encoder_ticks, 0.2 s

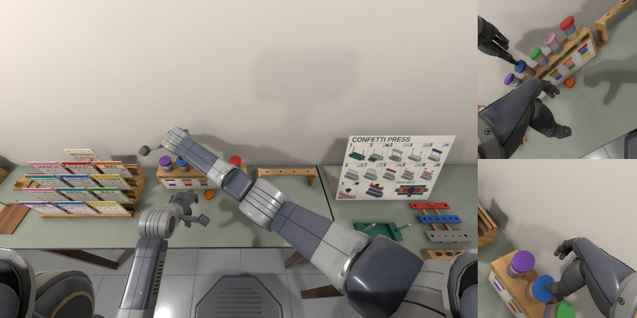R joints -38 61 -24 28 -5 -48 38, 604 246 1012, 15 6 -99, 91 38 16, 59, tips 15 10 124, 24 83 125, 6 83 125, -10 40 66, -21 39 59. L joints 4 -19 -7 117 -1 -61 -1, 373 174 931, 0 0 -100, -100 5 0, 75, tips 15 -1 125, 24 -92 125, 6 -92 126, -10 -40 66, -21 -39 59. Torso joints 734. Base. Head 0 52. Camera 108 2 1588, 61 0 -79, 0 -100 0
1611,2744,1776,2370,1986,1507,2478,59,15,10,124,24,83,125,6,83,125,-10,40,66,-21,39,59,2092,1834,1973,3376,2032,1354,2036,75,15,-1,125,24,-92,125,6,-92,126,-10,-40,66,-21,-39,59,734,0,0,2048,2049,2640

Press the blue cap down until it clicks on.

1605,2748,1775,2342,1982,1528,2486,59,15,9,124,24,84,125,6,84,125,-10,40,65,-21,39,59,2092,1835,1974,3375,2033,1354,2036,75,15,-2,125,24,-92,125,6,-92,126,-10,-40,66,-21,-39,59,734,0,0,2048,2048,2639
